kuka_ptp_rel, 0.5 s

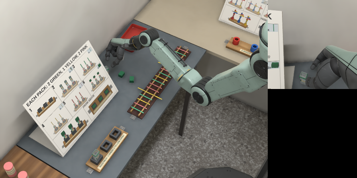R joints 22 25 82 18 -65 20, 759 -161 93, 27 42 -87, 84 -55 0, 16, tips 19 32 148, 20 80 150, 8 52 90, -13 48 80. Torso joints 676. Base. Camera 132 928 1449, 26 -57 -78, -90 -43 1

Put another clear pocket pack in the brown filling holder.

PTP_REL {A1 -2.46, A2 0.47, A3 -4.08, A4 -0.83, A5 4.01, A6 0.88}
GRIP(15.7)
